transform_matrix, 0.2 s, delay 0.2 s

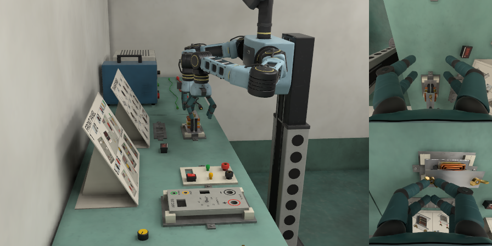R 383 -41 112, 0 -1 -100, -3 100 -1, 8, tips 18 -9 131, 19 15 131, -19 7 127, -19 -7 127. L 363 235 161, 0 0 -100, 100 -1 0, 55, tips 19 36 131, 19 -35 131, -19 -35 131, -19 36 131. Base. Camera 581 1778 635, -9 -95 -31, -100 10 1
right matrix: -1.000 -0.031 0.002 0.383 -0.031 0.999 -0.008 -0.041 -0.002 -0.008 -1.000 0.112; gripper: 0.008; thumb: 0.018 -0.009 0.131; index: 0.019 0.015 0.131; middle: -0.019 0.007 0.127; ring: -0.019 -0.007 0.127
left matrix: 0.007 1.000 0.003 0.363 1.000 -0.007 0.001 0.235 0.001 0.003 -1.000 0.161; gripper: 0.055; thumb: 0.019 0.036 0.131; index: 0.019 -0.035 0.131; middle: -0.019 -0.035 0.131; ring: -0.019 0.036 0.131
base: 0.000 0.000 0.000

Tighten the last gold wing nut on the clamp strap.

right matrix: -0.982 0.190 0.005 0.383 0.190 0.982 -0.005 -0.045 -0.006 -0.004 -1.000 0.112; gripper: 0.000; thumb: 0.018 -0.004 0.129; index: 0.019 0.011 0.129; middle: -0.019 0.004 0.126; ring: -0.019 -0.004 0.126
left matrix: 0.007 1.000 0.003 0.363 1.000 -0.007 0.000 0.235 0.000 0.003 -1.000 0.161; gripper: 0.056; index: 0.019 -0.036 0.131; middle: -0.019 -0.036 0.131
